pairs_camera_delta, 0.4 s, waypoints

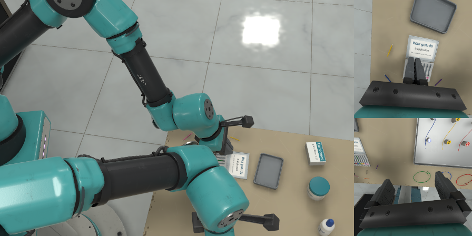R 83 237 800, 8 54 84, 7 84 -54, 94. L 133 86 1059, 48 54 69, -19 84 -51, 2. Camera 992, -8 -54 -84

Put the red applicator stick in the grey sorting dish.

R: position x=+0 y=+0 z=+0 | L: position x=+68 y=+6 z=-46 rotation rx=+0.0 ry=-0.3 rz=-0.4 grip=+2
